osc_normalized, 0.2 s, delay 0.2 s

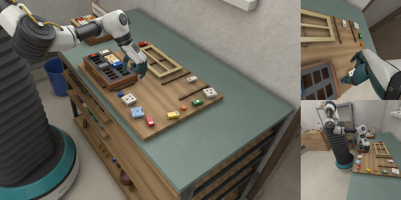R 310 -572 114, -17 13 -98, 34 -92 -18, 36, tips 16 12 125, 15 81 125, 7 43 74, -10 41 66, -21 39 59. Base. Camera -371 -1087 743, 63 39 -67, 56 -83 4

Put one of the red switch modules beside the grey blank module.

[-0.185, -0.266, 0.001, -0.072, -0.026, -0.394, 0.26, 0.000, 0.000, 0.000, 0.000, 0.000, 0.000, 0.000, 0.000, 0.000, 0.000, 0.000, 0.000, 0.000, 0.000, 0.000, 0.000, 0.000, 0.000]
